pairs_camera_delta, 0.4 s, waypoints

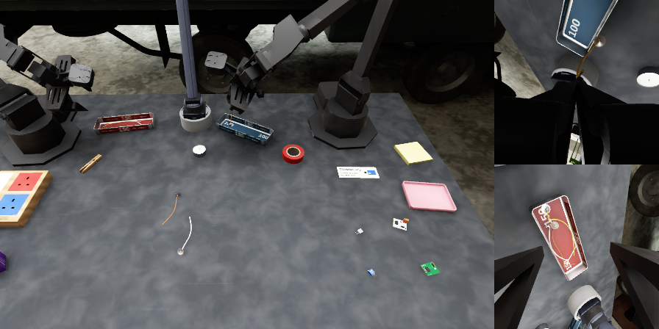R -459 -187 838, 21 23 95, 6 -97 22, 60. L -48 -179 826, -44 25 86, -21 90 -37, 0. Camera 614, 0 -68 -73

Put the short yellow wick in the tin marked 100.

R: position x=+0 y=+0 z=+0 rotation rx=+0.5 ry=-0.7 rz=+0.2 grip=-1 | L: position x=-4 y=-21 z=+25 rotation rx=+2.5 ry=+6.1 rz=+4.6
